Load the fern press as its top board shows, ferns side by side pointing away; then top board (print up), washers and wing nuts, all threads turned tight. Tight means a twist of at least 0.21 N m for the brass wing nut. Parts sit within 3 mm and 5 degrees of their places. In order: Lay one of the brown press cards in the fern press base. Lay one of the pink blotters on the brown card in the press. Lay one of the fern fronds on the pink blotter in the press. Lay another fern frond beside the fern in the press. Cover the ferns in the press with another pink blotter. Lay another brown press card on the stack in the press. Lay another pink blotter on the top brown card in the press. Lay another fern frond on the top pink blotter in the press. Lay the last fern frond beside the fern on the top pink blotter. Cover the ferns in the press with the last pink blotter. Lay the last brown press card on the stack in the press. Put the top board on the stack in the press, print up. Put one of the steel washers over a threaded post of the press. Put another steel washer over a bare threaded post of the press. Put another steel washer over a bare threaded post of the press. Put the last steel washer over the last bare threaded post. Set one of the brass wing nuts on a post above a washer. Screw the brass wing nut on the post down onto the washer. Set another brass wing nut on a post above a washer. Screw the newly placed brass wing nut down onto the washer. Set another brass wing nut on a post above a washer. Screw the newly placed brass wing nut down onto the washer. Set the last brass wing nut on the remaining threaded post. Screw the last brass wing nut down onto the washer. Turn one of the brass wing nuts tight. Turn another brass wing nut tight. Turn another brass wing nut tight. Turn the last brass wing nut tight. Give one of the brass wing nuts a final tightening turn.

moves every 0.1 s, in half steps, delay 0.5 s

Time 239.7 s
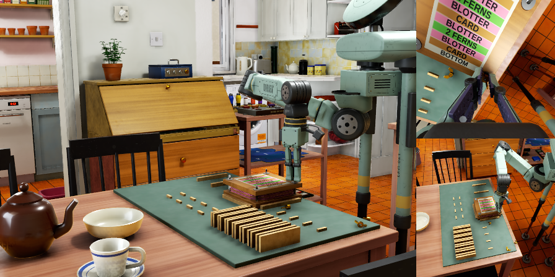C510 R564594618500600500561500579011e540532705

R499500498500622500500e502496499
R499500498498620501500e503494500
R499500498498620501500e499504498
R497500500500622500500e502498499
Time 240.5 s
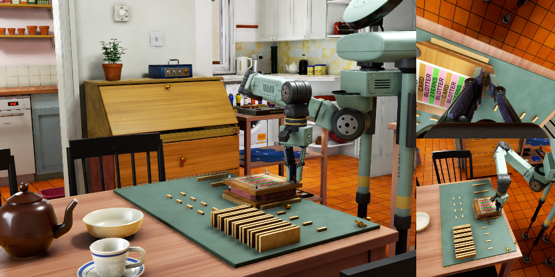C510 R564594617500600500572500431011e540532705

R498500501500622500500
R498500501500612500500e525448504
R498500501500574500500
R498500501500530500500
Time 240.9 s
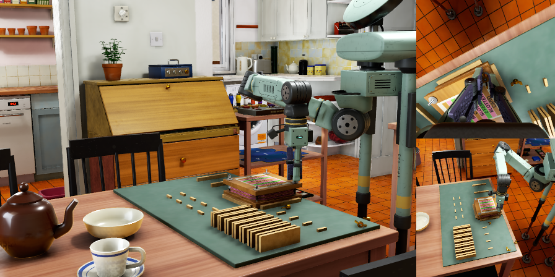C510 R564594617500600500496500400011e540533705

hold
hold
R498500501500500500512
hold
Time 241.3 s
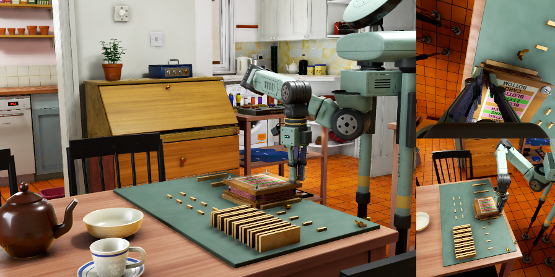C510 R564594617500600500429500429011e543526705

hold
hold
R500500500500492500514
R502500499500452500500
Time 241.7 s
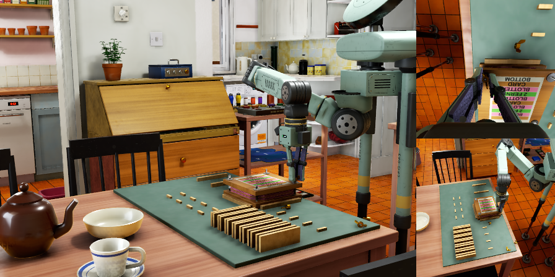C510 R564594617500600500415500447011e544524705

R502500499500408500500
R502500499500386500500e473558492
R500500500501382502500
R500500500501378502500
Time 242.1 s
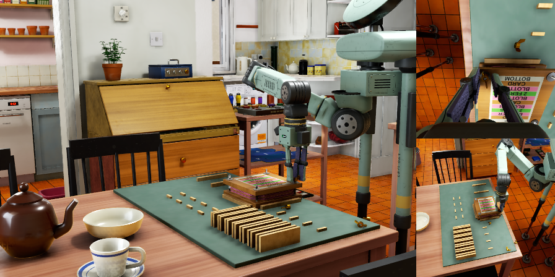C510 R564594617500600500415500447023e544524706

R500500500500380500500e479558488
R500500500500382500500
R502502499500382500500
R502500499501382502500e491522491
